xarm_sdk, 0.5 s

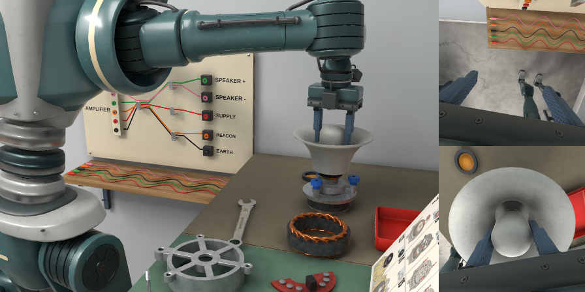R 446 -442 169, 0 0 -100, 0 -100 0, 57. L 442 372 251, 0 0 -100, 0 -100 0, 110. Base. Camera -543 -737 481, 81 49 -31, 51 -86 -2
right.set_servo_cartesian([445.9, -441.6, 168.6, -180.0, -0.2, 0.2])
right.set_gripper_position(441)
left.set_servo_cartesian([442.4, 371.8, 250.8, 180.0, 0.0, 0.0])
left.set_gripper_position(850)
base.move(0.0, 0.0, 0.0)

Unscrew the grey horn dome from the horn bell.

right.set_servo_cartesian([445.8, -441.7, 168.4, -180.4, 0.1, 70.3])
right.set_gripper_position(411)
left.set_servo_cartesian([442.4, 371.8, 250.9, 180.0, 0.0, 0.0])
